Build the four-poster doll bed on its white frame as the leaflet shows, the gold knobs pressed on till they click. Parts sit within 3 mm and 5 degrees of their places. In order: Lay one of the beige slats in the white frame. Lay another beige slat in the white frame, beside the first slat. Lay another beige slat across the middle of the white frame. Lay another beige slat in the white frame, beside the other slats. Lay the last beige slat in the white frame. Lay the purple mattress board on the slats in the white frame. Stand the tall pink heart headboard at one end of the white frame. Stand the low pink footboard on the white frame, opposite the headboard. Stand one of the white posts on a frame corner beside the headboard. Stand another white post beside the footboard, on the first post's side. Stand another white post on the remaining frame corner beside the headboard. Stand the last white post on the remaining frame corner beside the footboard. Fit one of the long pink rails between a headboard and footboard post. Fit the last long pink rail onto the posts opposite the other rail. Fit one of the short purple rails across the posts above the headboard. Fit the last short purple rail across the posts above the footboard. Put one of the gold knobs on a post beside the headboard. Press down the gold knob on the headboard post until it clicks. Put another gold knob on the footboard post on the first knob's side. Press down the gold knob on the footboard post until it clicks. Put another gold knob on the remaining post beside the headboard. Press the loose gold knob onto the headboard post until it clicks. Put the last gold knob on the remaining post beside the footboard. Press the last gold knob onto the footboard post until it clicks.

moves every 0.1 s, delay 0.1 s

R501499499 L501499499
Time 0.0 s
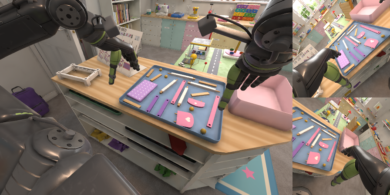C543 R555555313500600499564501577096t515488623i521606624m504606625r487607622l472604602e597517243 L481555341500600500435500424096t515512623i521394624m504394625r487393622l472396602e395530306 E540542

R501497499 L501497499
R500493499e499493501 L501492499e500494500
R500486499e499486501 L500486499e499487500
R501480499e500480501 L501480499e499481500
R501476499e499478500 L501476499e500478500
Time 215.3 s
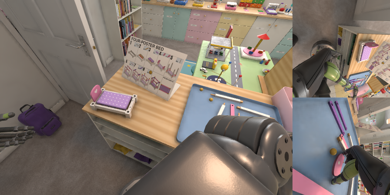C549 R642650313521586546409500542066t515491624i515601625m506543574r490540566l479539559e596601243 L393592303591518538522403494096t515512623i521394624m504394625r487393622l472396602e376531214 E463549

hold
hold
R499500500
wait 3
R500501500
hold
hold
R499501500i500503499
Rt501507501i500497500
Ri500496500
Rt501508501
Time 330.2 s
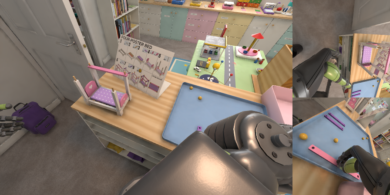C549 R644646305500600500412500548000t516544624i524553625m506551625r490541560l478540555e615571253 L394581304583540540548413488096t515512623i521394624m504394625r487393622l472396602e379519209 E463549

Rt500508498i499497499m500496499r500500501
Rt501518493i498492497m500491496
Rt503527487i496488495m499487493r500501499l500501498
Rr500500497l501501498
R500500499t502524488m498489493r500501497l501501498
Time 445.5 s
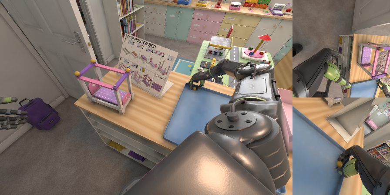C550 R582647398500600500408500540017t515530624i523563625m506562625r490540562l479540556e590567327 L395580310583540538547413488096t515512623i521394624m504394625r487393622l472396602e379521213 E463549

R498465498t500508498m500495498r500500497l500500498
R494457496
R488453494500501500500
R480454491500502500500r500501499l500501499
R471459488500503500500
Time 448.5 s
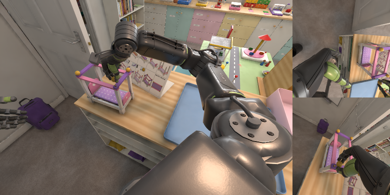C550 R463587352501600500425501567017t515530625i524563625m507562625r490542558l478541552e554565345 L396580309584540538547413487096t515512623i521394624m504394625r487393622l472396602e380520213 E463549

hold
hold
hold
hold
hold
Rt500509498m500497499
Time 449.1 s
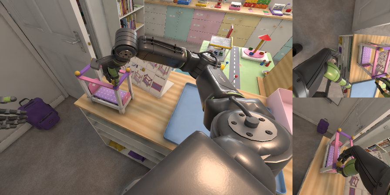C550 R463590351500600500425500567017t516529625i524562625m506560625r490542558l478541552e554567344 L395580310584540538547413487096t515512623i521394624m504394625r487393622l472396602e380521213 E463549

R501500500
hold
hold
hold
R502500498
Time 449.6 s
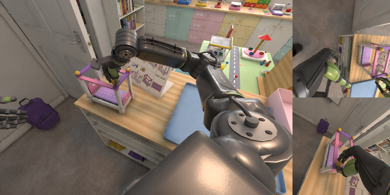C550 R463590351500600500425500567016t516530625i524563625m506560625r490542558l478541552e554567344 L395580309584540538547413488096t515512623i521394624m504394625r487393622l472396602e380521213 E463549

R503500497
R502500497
R501501498
R501502499
R501502499
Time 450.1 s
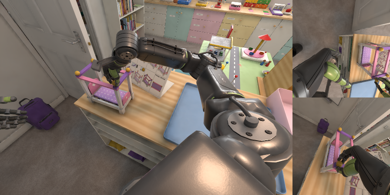C550 R464591351500600500425500567016t515530625i524563625m506559625r490542558l478541552e554568344 L395580310584540538547413487096t515512623i521394624m504394625r487393622l472396602e380521213 E463549

R501502499
R500503499
R500503500
R501502500
R501501499t500507498i499495499
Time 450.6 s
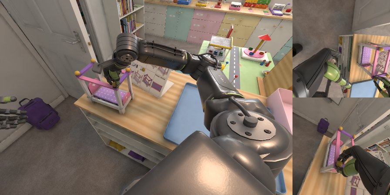C550 R464593351500600500425500567016t515530625i524563626m506559625r490542558l478541552e555568344 L395580310584540538547413488096t515512623i521394624m504394625r487393622l472396602e380521213 E463549

hold
hold
hold
Rt501512497i498494498m501495498
Ri499494498m500495498
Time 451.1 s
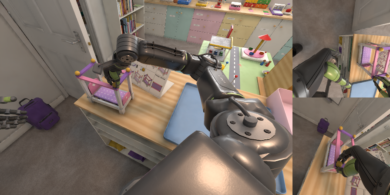C550 R464593351500600500425500567016t515530625i524562626m506560625r490542558l478541552e555569344 L395580310584540538547413488096t515512623i521394624m504394625r487393622l472396602e380521213 E463549

Rt500504499i500498499m500498499
Rt500499500i500501500m499501500
Rt500496500i500504500m500503500
Rt500495500i500505500m500505500
Rt500495499i500506500m500508500r500500502l500499502
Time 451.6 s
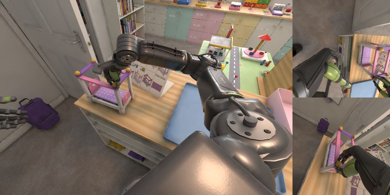C550 R464593351500600500425500567021t515527625i524565625m505562625r490542558l478541552e555569344 L395580310584540538547413488096t515512623i521394624m504394625r487393622l472396602e380521213 E463549

Rt500498499i500503500m500506500l501498503
Rt500501500m501503500r500499506l501497503
Rt500502500i500499500m501500500r500499507l501499506
R501496499t500507499i499497499m501497499r500499505l500500504
R501492499t500505500i500495500m500496500l500501503
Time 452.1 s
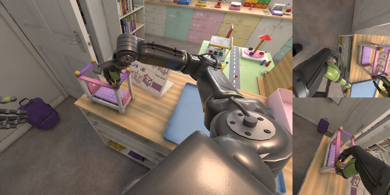C550 R464593351500600500425500567028t515526624i524568625m506568625r490541564l479538558e555569344 L395580310584540538547413488096t515512623i521394624m504394625r487393622l472396602e380521213 E463549

R501490498t500504500i500495500m500496500r500500501
R501490497t500503501m500496501
R501492498t500503500i500495500m500496500
R501494499t499504500i500495500m500495500
R501496499t500503499i500498499m500498499
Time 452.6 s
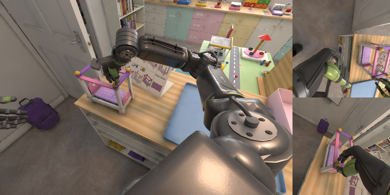C550 R464589350500600500425500567015t516532625i524562625m506561625r490541566l479539560e554567344 L395580310584540538547413487096t515512623i521394624m504394625r487393622l472396602e380521213 E463549

Rt500509498i499497499m500496499r500500498l500500499
Rt500502500i500499500m500499500r500499500l501500500
Rt500506498i499496499m500497499r500500498l500500498
Rt500501501i500497501m500497501r500500501l500500501
Ri500497501m500496501
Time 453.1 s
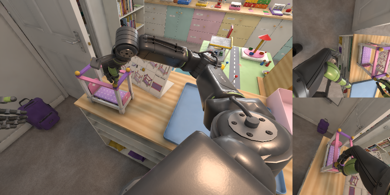C550 R464589350500600500425500567003t515539623i523557624m506557624r490540565l479539558e554567344 L395580310584540538547413488096t515512623i521394624m504394625r487393622l472396602e380521213 E463549

Ri501498501m500497501
Rt500503501i500494500m500495500
Rt500504500
Rt500504499i499497499m500498499
R501502499t501510496i499494497m499494497r500500498l500500498
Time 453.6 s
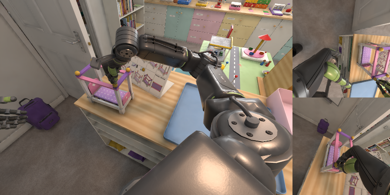C550 R464589350500600500425500566000t515541625i524552626m507552626r490540566l479539560e554567344 L395580310584540538547413488096t515512623i521394624m504394625r487393622l472396602e380521213 E463549

R501505499t501510497r500500497l501500497
R501507499t500504499i500497500m500497500
R501508499t500506498i499497499m500498499r500500497l501500497
R501510499t501513495i498493497m500496498r500500497
R502511499t501511496i498494497m500497499l500500498
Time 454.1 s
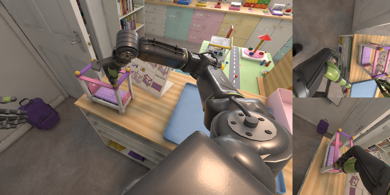C550 R463590351499600501425499567000t515542624i524550626m506548623r490540562l479539556e554568345 L395580310583540538547413487096t515512623i521394624m504394625r487393622l472396602e380521213 E463549

R502511499t500507498i499497499m500499501r500501498l500501498
Ri499498499l500501499
R502506499t500506498i499499499m500500501r499501500l500501500
R502501499t500507498r499500501l500500501
R501496499t500508497i499498499
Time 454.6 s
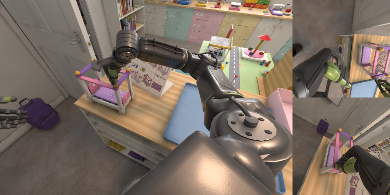C550 R464590351500600500425500567000t515541624i523549625m506548624r490541561l479540555e554568345 L395580310584540538547413487096t515512623i521394624m504394625r487393622l472396602e380521214 E463549

R501492499t501509497m500499499
R502492498
R502495498t501511497i499497499m500497499r500501499
Rt501513496i499496498m500496498l500500499
Rr500501498l500501498
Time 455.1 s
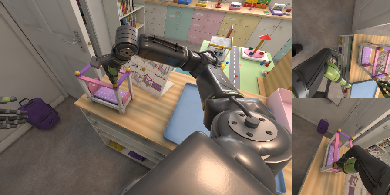C550 R464588350500600500425500566000t515542625i523548625m506549625r490541561l478540555e554567344 L395580309583540538547413487096t515512623i521394624m504394625r487393622l472396602e380520213 E463549

Rt501509497i500498499m499497499
Rl501500500
Rt501508497m499498499
Rt501504499i500501500m500500499r500500501
Rt500502499i500502500m500501500r500499502l500499502
Rt500503499r500499503l500499503
Rr500499503
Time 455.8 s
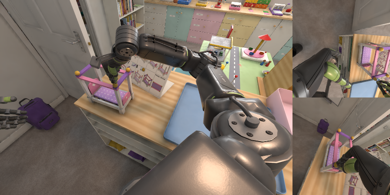C550 R464588350500600500425500566000t514541625i523548625m506550625r490541561l479540555e554567344 L395580310584540538547413487096t515512623i521394624m504394625r487393622l472396602e380521213 E463549

Rt500505499i501501500m500499500
hold
R501496498t500502499i501505501m501501500
R503490496t500492500i502512502m501510501r500500501l501500501
R508485492t500482500i502522502m501523502r500500502l500500502
R513482486t500480500i501524500m500518500
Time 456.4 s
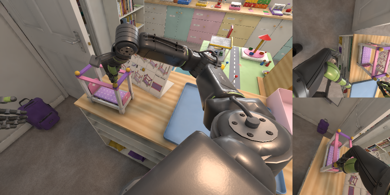C550 R464586350500600500425500567000t514540625i524550626m506552625r490541563l479539557e554566345 L395580309584540538547413488096t515512623i521394624m504394625r487393622l472396602e380521213 E463549

R518478480t500484499i500517499m500515499r500500502l500500502
R522476476i499510498
R522478476t501497500i499503499e510485499
R520481479
R516484483
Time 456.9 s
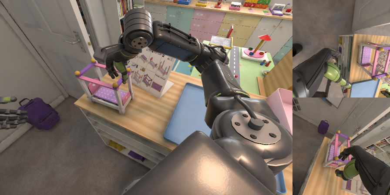C550 R474576339500600500425500567040t514519624i524574626m507574625r490541566l478539560e558561344 L395580310584540538547413487096t515512623i521394624m504394625r487393622l472396602e380521213 E463549

R512490487
R507493492
hold
hold
hold
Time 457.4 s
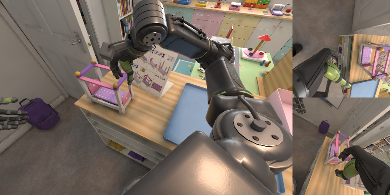C550 R479571334500600500425500566040t515519625i524574625m507574625r490541566l478539560e561558344 L395581310584540538547413488096t515512623i521394624m504394625r487393622l472396602e380521213 E463549

hold
hold
hold
hold
hold
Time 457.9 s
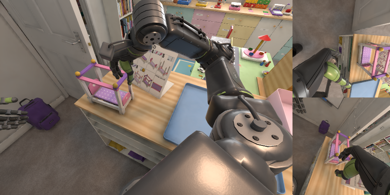C550 R479571334500600500425500566040t515519625i524574625m507574625r490541566l478539560e560558344 L395581310584540538547413488096t515512623i521394624m504394625r487393622l472396602e380521213 E463549

hold
hold
hold
hold
hold
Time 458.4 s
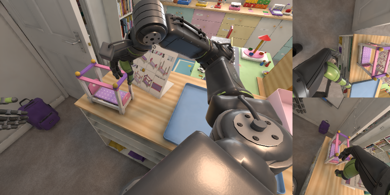C550 R479571334500600500425500566040t515519625i524574625m507574625r490541566l478539560e560558344 L395581310584540538547413487096t515512623i521394624m504394625r487393622l472396602e380521213 E463549

done
